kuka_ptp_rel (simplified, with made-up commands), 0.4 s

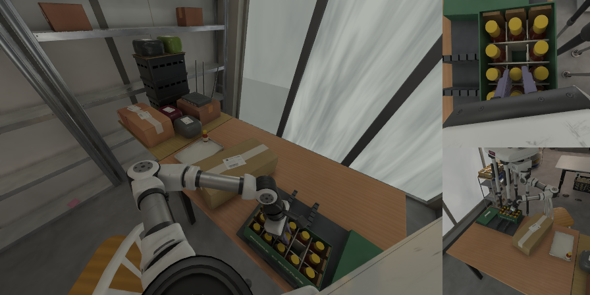R joints -20 83 100 140 89 61 26, 341 -307 96, -41 -31 -86, -60 80 0, 24. Torso joints 620. Base. Head -21 41. Camera 249 -29 669, 70 -26 -66, -35 -94 0

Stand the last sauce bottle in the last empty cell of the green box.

PTP_REL {A1 -0.22, A2 0.20, A3 -0.41, A4 0.20, A5 -0.46, A6 0.16, A7 0.06}
GRIP(38.9)
